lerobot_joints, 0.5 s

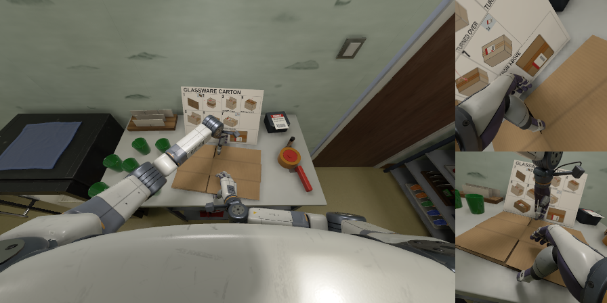R joints 17 25 -85 105 -40 -64 117, 369 50 44, 30 46 -84, 95 -15 26, 85, tips 15 -3 125, 21 95 125, 4 98 125, -12 97 122, -27 93 108. L joints 40 8 -51 65 26 -68 23, 594 31 46, -25 8 -97, -92 30 26, 84, tips 15 3 124, 21 -96 125, 4 -96 125, -12 -97 122, -28 -97 106. Torso joints 878. Base. Head 0 57. Camera 120 0 736, 54 0 -84, 0 -100 0
{"right_j1.pos": 17.2, "right_j2.pos": 24.5, "right_j3.pos": -85.3, "right_j4.pos": 105.0, "right_j5.pos": -40.0, "right_j6.pos": -63.8, "right_j7.pos": 117.0, "right_grip.pos": 88, "right_thumb_x.pos": 15.2, "right_thumb_y.pos": -2.8, "right_thumb_z.pos": 124.7, "right_index_x.pos": 20.9, "right_index_y.pos": 95.2, "right_index_z.pos": 125.4, "right_middle_x.pos": 4.0, "right_middle_y.pos": 98.3, "right_middle_z.pos": 125.2, "right_ring_x.pos": -12.4, "right_ring_y.pos": 97.0, "right_ring_z.pos": 121.6, "right_little_x.pos": -27.2, "right_little_y.pos": 93.3, "right_little_z.pos": 107.6, "left_j1.pos": 39.9, "left_j2.pos": 7.9, "left_j3.pos": -50.6, "left_j4.pos": 65.0, "left_j5.pos": 26.0, "left_j6.pos": -67.9, "left_j7.pos": 23.0, "left_grip.pos": 87, "left_thumb_x.pos": 15.3, "left_thumb_y.pos": 2.6, "left_thumb_z.pos": 124.2, "left_index_x.pos": 20.9, "left_index_y.pos": -96.4, "left_index_z.pos": 125.1, "left_middle_x.pos": 4.2, "left_middle_y.pos": -96.1, "left_middle_z.pos": 125.2, "left_ring_x.pos": -12.3, "left_ring_y.pos": -96.8, "left_ring_z.pos": 121.5, "left_little_x.pos": -28.1, "left_little_y.pos": -97.0, "left_little_z.pos": 106.1, "t1.pos": 877.8, "forward.pos": 0.0, "left.pos": 0.0, "turn_left.pos": 0.0, "pan.pos": 0.0, "tilt.pos": 57.3}

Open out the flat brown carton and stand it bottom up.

{"right_j1.pos": 16.5, "right_j2.pos": 23.6, "right_j3.pos": -85.7, "right_j4.pos": 100.2, "right_j5.pos": -42.6, "right_j6.pos": -61.3, "right_j7.pos": 120.3, "right_grip.pos": 79, "right_thumb_x.pos": 15.3, "right_thumb_y.pos": 2.4, "right_thumb_z.pos": 124.7, "right_index_x.pos": 20.9, "right_index_y.pos": 89.0, "right_index_z.pos": 125.4, "right_middle_x.pos": 4.1, "right_middle_y.pos": 92.7, "right_middle_z.pos": 125.2, "right_ring_x.pos": -12.4, "right_ring_y.pos": 92.0, "right_ring_z.pos": 121.6, "right_little_x.pos": -27.3, "right_little_y.pos": 92.5, "right_little_z.pos": 108.2, "left_j1.pos": 39.3, "left_j2.pos": 6.7, "left_j3.pos": -51.0, "left_j4.pos": 60.5, "left_j5.pos": 25.6, "left_j6.pos": -64.0, "left_j7.pos": 22.1, "left_grip.pos": 87, "left_thumb_x.pos": 15.3, "left_thumb_y.pos": 2.9, "left_thumb_z.pos": 124.9, "left_index_x.pos": 20.8, "left_index_y.pos": -95.6, "left_index_z.pos": 124.8, "left_middle_x.pos": 4.1, "left_middle_y.pos": -95.7, "left_middle_z.pos": 125.2, "left_ring_x.pos": -12.4, "left_ring_y.pos": -96.6, "left_ring_z.pos": 121.5, "left_little_x.pos": -28.1, "left_little_y.pos": -97.3, "left_little_z.pos": 106.5, "t1.pos": 878.0, "forward.pos": 0.0, "left.pos": 0.0, "turn_left.pos": 0.0, "pan.pos": 0.1, "tilt.pos": 57.3}
